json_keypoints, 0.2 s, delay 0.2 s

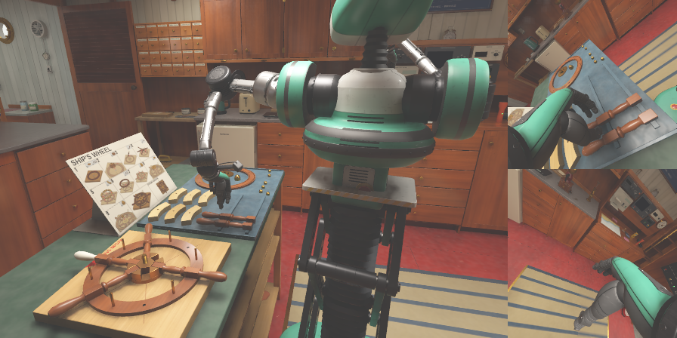R 596 14 471, 0 0 -100, 100 0 0, 96, tips 15 -12 123, 21 106 124, 4 106 125, -13 107 122, -28 104 102. L -65 437 96, 0 0 -100, -98 -20 0, 26, tips 15 -26 125, 24 -67 126, 6 -67 125, -10 -40 66, -21 -40 59. Base. Camera -876 -70 558, 85 40 -34, 42 -91 -2
{"right": {"points": [596.7, 13.8, 590.8, 538.4, 13.8, 470.9, 654.4, 13.7, 470.6], "thumb": [14.9, -12.0, 123.1], "index": [21.1, 105.6, 124.2], "middle": [3.9, 106.3, 125.3], "ring": [-12.6, 106.7, 121.6], "little": [-28.2, 104.4, 102.2]}, "left": {"points": [-66.0, 437.6, 215.7, -88.0, 432.6, 95.7, -42.9, 441.9, 95.8], "thumb": [14.8, -26.1, 124.8], "index": [23.6, -67.2, 125.6], "middle": [5.8, -67.0, 125.2], "ring": [-9.8, -39.9, 65.9], "little": [-21.1, -39.6, 59.4]}, "base": [0.0, 0.0, 0.000]}

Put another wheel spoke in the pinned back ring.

{"right": {"points": [596.1, 13.8, 591.0, 537.8, 13.9, 471.2, 653.8, 13.8, 470.9]}, "left": {"points": [-44.6, 443.7, 189.6, -66.6, 438.9, 69.5, -21.4, 448.3, 69.7], "thumb": [14.1, -25.7, 124.8], "index": [23.6, -67.6, 125.6], "middle": [5.8, -67.1, 125.1], "ring": [-9.8, -40.3, 66.1], "little": [-20.9, -39.6, 59.6]}, "base": [-0.1, 0.0, 0.000]}
